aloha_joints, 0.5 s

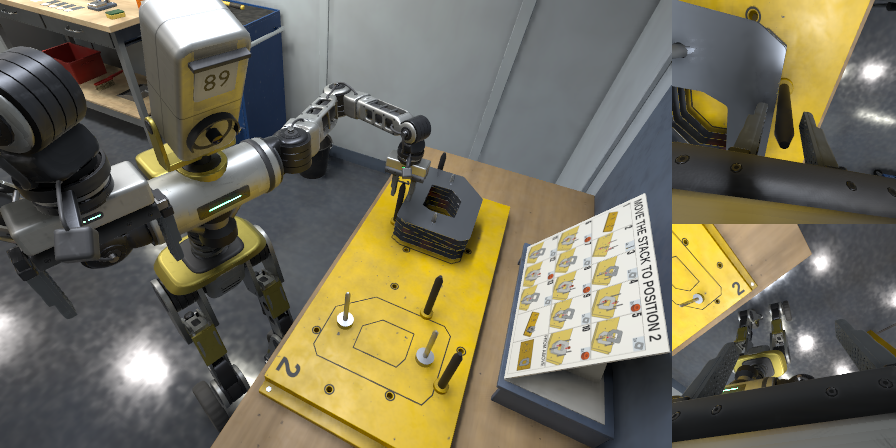R joints -12 147 50 81 146 -114 36, 332 -230 465, 0 0 -100, 0 -100 0, 110. L joints 92 119 -85 124 -87 97 -64, 210 488 118, 0 0 -100, -93 -36 0, 38. Torso joints 422. Base. Camera 675 -241 814, -50 50 -70, 68 73 4
[1.612, 2.079, -1.479, 2.159, -1.514, 1.685, -1.123, 0.34, -0.215, 2.561, 0.869, 1.410, 2.553, -1.981, 0.634, 1.00, 0.422, 0.000, 0.000, 0.000]

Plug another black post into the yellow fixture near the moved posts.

[1.619, 2.079, -1.484, 2.160, -1.516, 1.688, -1.123, 0.00, -0.215, 2.559, 0.868, 1.414, 2.552, -1.978, 0.635, 1.00, 0.423, 0.000, 0.000, 0.000]
